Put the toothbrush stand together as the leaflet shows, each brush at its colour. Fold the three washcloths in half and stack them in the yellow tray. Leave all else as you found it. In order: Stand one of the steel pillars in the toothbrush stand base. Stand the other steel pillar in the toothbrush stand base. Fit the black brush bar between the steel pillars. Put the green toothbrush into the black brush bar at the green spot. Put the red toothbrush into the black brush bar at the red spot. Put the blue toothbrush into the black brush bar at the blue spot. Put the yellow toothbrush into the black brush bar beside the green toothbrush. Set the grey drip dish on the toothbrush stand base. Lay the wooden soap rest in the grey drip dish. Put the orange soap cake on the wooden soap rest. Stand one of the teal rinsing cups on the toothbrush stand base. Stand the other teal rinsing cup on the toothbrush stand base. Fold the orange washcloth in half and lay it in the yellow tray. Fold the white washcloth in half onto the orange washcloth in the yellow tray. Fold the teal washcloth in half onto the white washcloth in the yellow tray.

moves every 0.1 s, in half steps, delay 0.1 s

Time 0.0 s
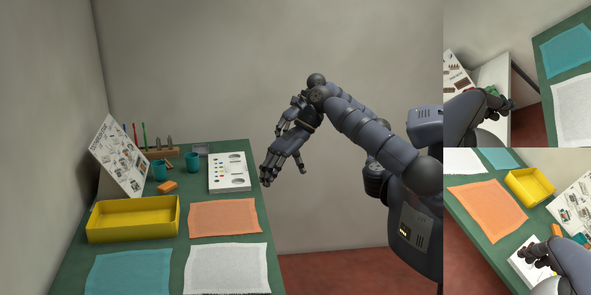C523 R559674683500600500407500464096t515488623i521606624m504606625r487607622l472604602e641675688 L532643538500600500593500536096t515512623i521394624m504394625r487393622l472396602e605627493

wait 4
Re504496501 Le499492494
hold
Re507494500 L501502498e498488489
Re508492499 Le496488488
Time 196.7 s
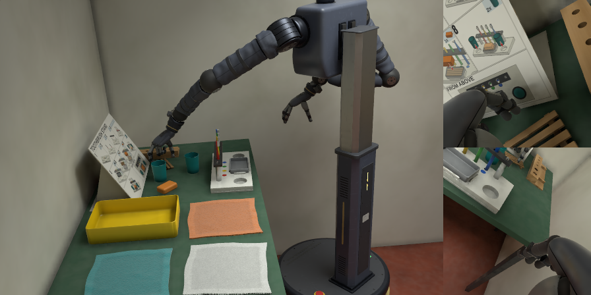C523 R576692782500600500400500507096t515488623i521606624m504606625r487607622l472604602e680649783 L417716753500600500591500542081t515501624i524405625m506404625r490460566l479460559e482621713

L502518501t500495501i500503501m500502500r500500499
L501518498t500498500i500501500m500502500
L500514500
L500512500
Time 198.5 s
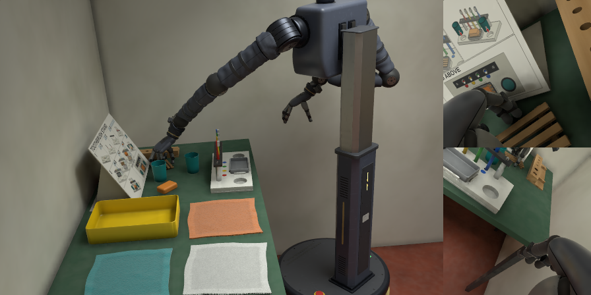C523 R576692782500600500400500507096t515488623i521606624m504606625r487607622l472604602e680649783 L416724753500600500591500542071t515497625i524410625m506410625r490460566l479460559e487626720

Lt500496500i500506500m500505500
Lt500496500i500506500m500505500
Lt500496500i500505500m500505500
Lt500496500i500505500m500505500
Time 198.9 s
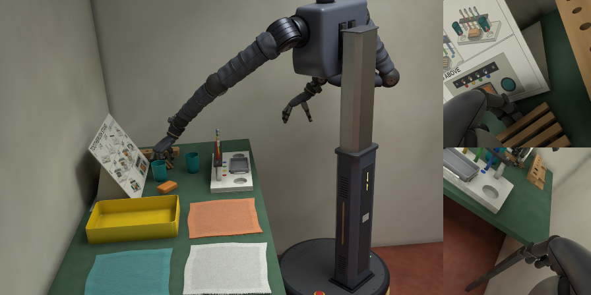C523 R576692782500600500400500507096t515488623i521606624m504606625r487607622l472604602e680649783 L416724753500600500591500542059t515491625i524418625m506417625r490460566l479460559e487626720

Lt500501500i499500500m500505500
Lt500499500i499500500m500501500
Lt500494500i500502500m500501500
Lt500489499i500504500m500502499r500500497l500500497
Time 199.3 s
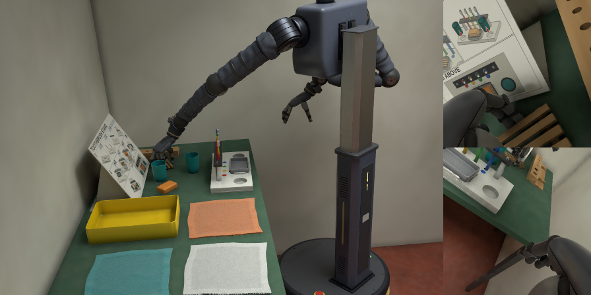C523 R576692782500600500400500507096t515488623i521606624m504606625r487607622l472604602e680649783 L416724753500600500591500542056t515492624i523420625m506420626r490460566l479460559e487626720

Lm500503499l501500497
Li499506500m500505499r500500497
Lm500506499r500500497l501499498
Ll500500498
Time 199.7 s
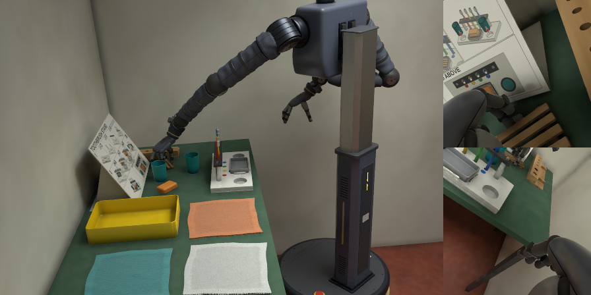C523 R576692782500600500400500507096t515488623i521606624m504606625r487607622l472604602e680649783 L416724753500600500591500542054t515489624i523420626m506420625r490460562l479460556e487626720

Lt501491500m500505499r500500497l500500498
L500492500i500505499r500500497l500500498
L503484500
L501480498r500499498l500499498
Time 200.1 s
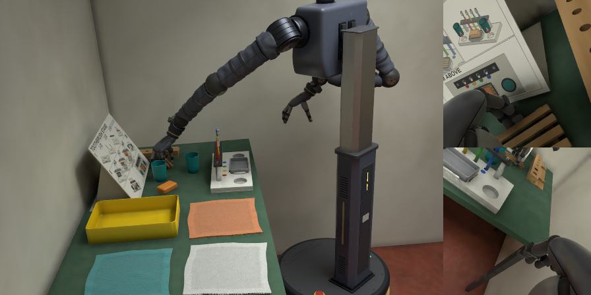C523 R576693782500600500400500507096t515488623i521606624m504606625r487607622l472604602e680649783 L417722753500600500591500542054t515490624i524421625m506421625r491460559l479460553e485625718

L503482500
L503482500
L503480502r499499499l500499499
L511472513500504500500e482476480
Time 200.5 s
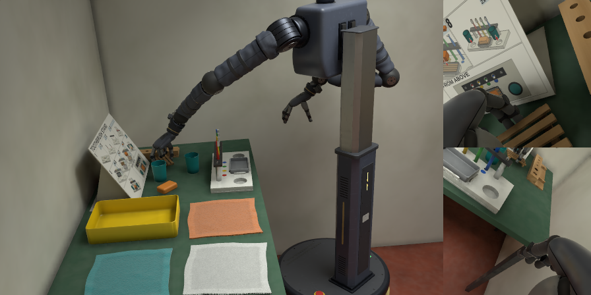C523 R576692782500600500400500507096t515488623i521606624m504606625r487607622l472604602e680649783 L417718753500600500591500542054t515490624i524421625m506421625r490459557l479459552e483622714

L522464521500508500500e479470475
L529462525500508500500r500498499
L532462528500508500500
L543472533500508500500
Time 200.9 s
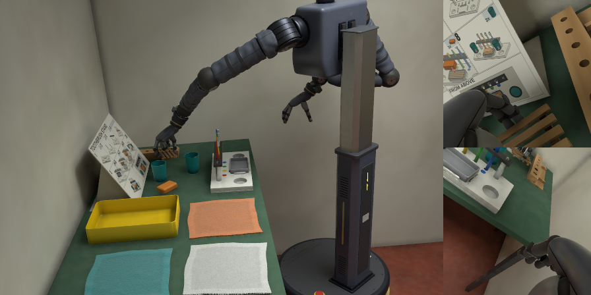C523 R576692782500600500400500507096t515488623i521606624m504606625r487607622l472604602e680649783 L423710758500600500593500537054t515490624i524421625m506421625r490458556l478458551e479616709

L554482538501508498500
L559486542501508498500
L559486542500506500500e499494509
L560486540500508500500e498494513
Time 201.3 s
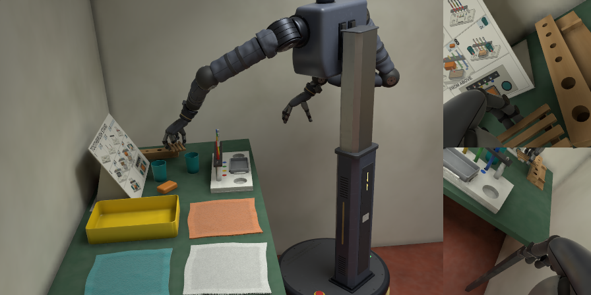C523 R576693782500600500400500507096t515488623i521606624m504606625r487607622l472604602e680649783 L433707765500600500595500532054t515490624i524421625m506421625r490457556l478458551e478616708

L561488538500508500500
L566492532500508500500
L567496526500508500500
L570498523500508497500
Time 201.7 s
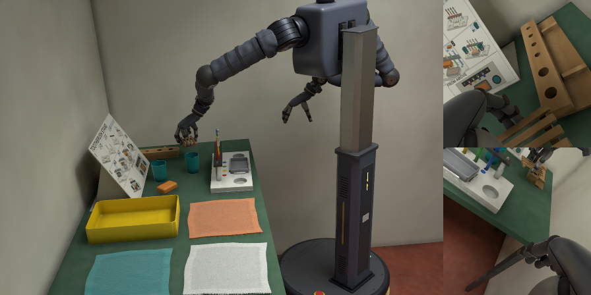C523 R576693782500600500400500507096t515488623i521606624m504606625r487607622l472604602e680649783 L447704773499600500597501526054t515490624i524421625m506421625r490457556l478458551e478615710

L571498521500508497500e504506512
L571498521500508500500e504506515
L570498523500508500500e507508517
L570498523500508500500e509510519
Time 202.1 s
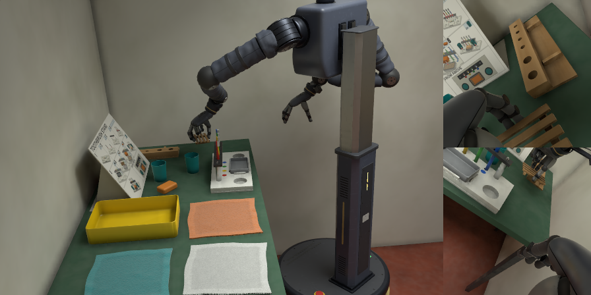C523 R576692782500600500400500507096t515488623i521606624m504606625r487607622l472604602e680649783 L464704779500600500598500520054t515490624i524421625m506421625r490457556l478458551e480617713

L570498523500510500500
L571498521500508500500
L570498518500508500500
L571502497500508500500
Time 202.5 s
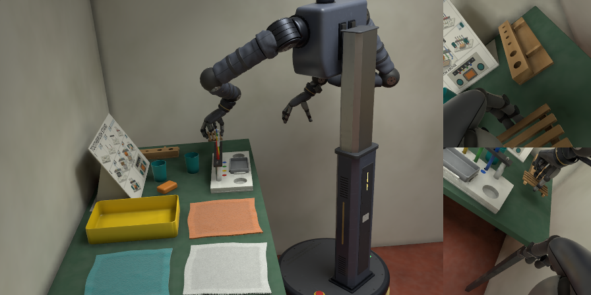C523 R576692782500600500400500507096t515488623i521606624m504606625r487607622l472604602e680649783 L479703783500600500599500513054t515490624i524421625m506421625r490457556l478458551e482621717

L572504471498508499500e504510491
L571504459498508499500e503508485
L571506459501508498500e506514485
L573508459501508498500e509518487
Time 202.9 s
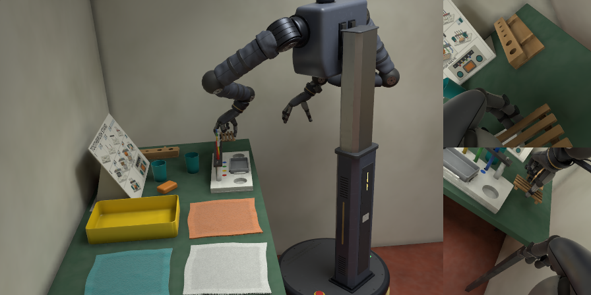C523 R576692782500600500400500507096t515488623i521606624m504606625r487607622l472604602e680649783 L495704776500600500600500507054t515490624i524421625m506421625r490457556l478458551e484623715

L568506455500506500500e509518487
L543506442500504500500e502510470
L516506426498504499500e492498450
L503506414e488490440
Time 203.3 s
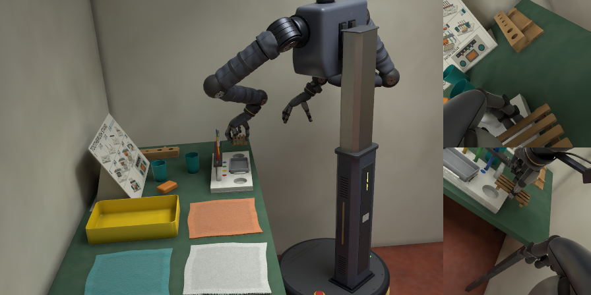C523 R576693782500600500400500507096t515488623i521606624m504606625r487607622l472604602e680649783 L505706764500600500600500503054t515490624i524421625m506421625r490457556l478458551e484625708

L500506414e490488439
L501508415500502500500e494488439
L505508417e496486440
L505506417497502500500e497486442
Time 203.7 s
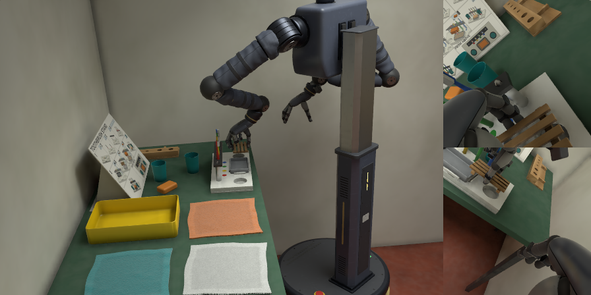C523 R575692782500600500400500507096t515488623i521606624m504606625r487607622l472604602e680649783 L505707747500600500600500502054t515490624i524421625m506421625r490457556l478458551e482623698

L501506420497502500500e498484444
L496508436e497484456
L491508457
L490508466
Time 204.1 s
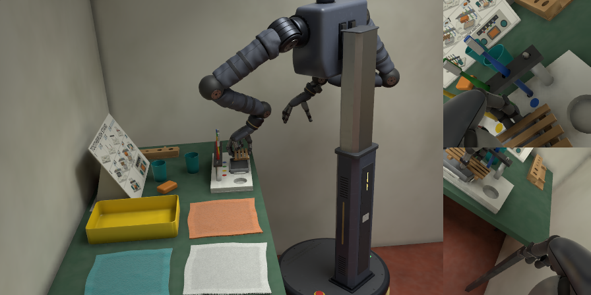C523 R576692782500600500400500507096t515488623i521606624m504606625r487607622l472604602e680649783 L505709731500600499600500501054t515490624i524421625m506421625r490457556l478458551e482619685

L492508467
L492508467
L490508469
L494504481t502490500
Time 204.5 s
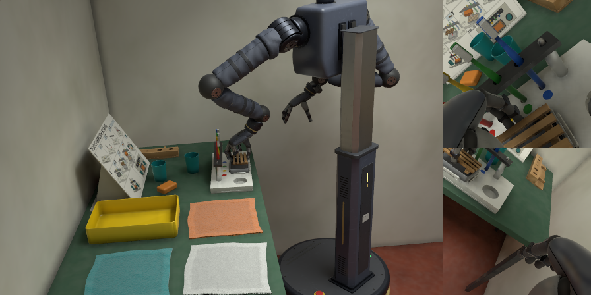C523 R576692782500600500400500507096t515488623i521606624m504606625r487607622l472604602e680649783 L503711724500600499600500501054t515490624i524421625m506421625r490457556l478458551e482617679

hold
hold
hold
hold
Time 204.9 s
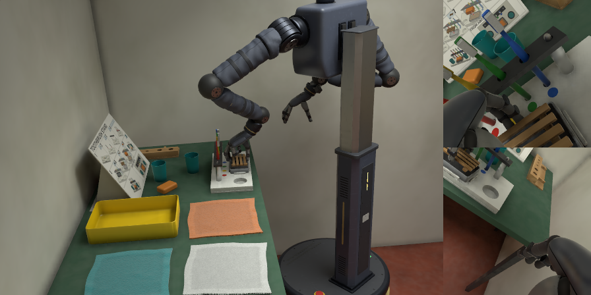C523 R576693782500600500400500507096t515488623i521606624m504606625r487607622l472604602e680649783 L503711723500600499600500501054t516490625i524421625m506421625r490457556l478458551e482617678

L500502500501502498500
L498504499t499490499m500504499
L497504500501502498500
L497504500501502498500
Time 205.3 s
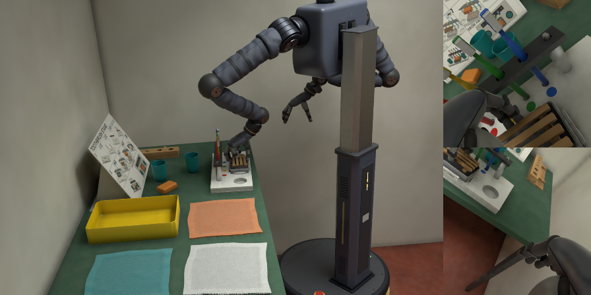C523 R576692782500600500400500507096t515488623i521606624m504606625r487607622l472604602e680649783 L503712723501600499600499500054t516490625i524421625m506421625r490457556l478458551e482616678

L500506500
L501506498
L501506498
L500506500
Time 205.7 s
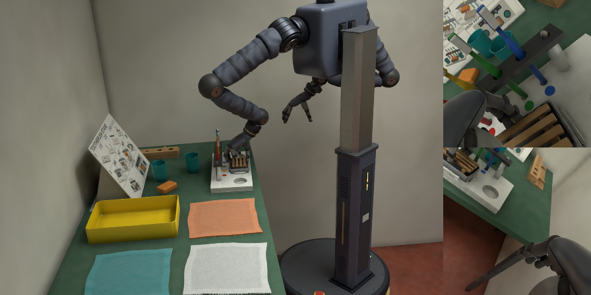C523 R576692782500600500400500507096t515488623i521606624m504606625r487607622l472604602e680649783 L503713723501600500600499499054t515490624i524421625m506421625r490457556l478458551e482616678

L500506500
hold
hold
L500502500
L500502500500498500500
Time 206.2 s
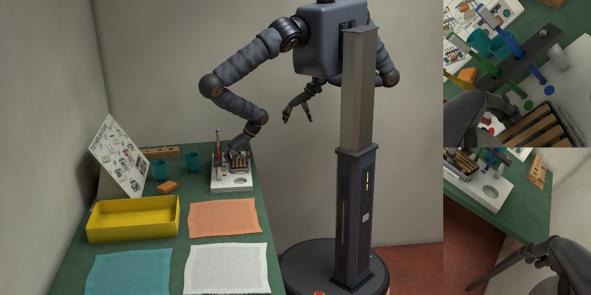C523 R576693782500600500400500507096t515488623i521606624m504606625r487607622l472604602e680649783 L503713723502600500600498499054t515490624i524421625m506421625r490457556l478458551e482616678

L500500500t502490500
hold
hold
Lt501493500i499504500m500503500
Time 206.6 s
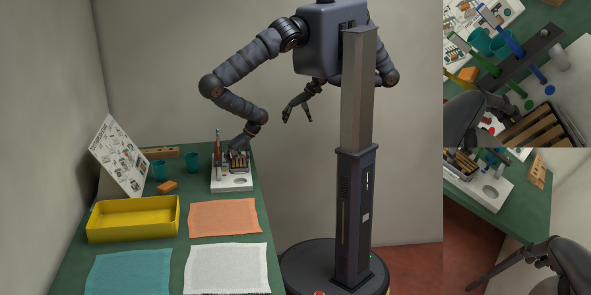C523 R576692782500600500400500507096t515488623i521606624m504606625r487607622l472604602e680649783 L503713723502600500600498500054t515490625i524421625m506421625r490457556l478458551e482616678

Lt500498500i500501500m500501500
Lt500501500i500499500m500499500
Lt500502500i500498500m500498500
Lt500503500i500496500m500496500
Lt500504500i500495500m500495500
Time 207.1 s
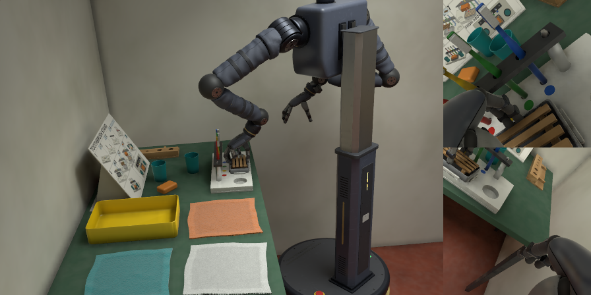C523 R576692782500600500400500507096t515488623i521606624m504606625r487607622l472604602e680649783 L503713723502600500600498500057t515492625i524420625m506420625r490457556l478458551e482617678

Li500491500m500492500r500500503l501502502
Lt500501500i500490500m500492500r500501504l500501503
Lt500499500i501490500m500492500r500502507l500502506
Li501490500
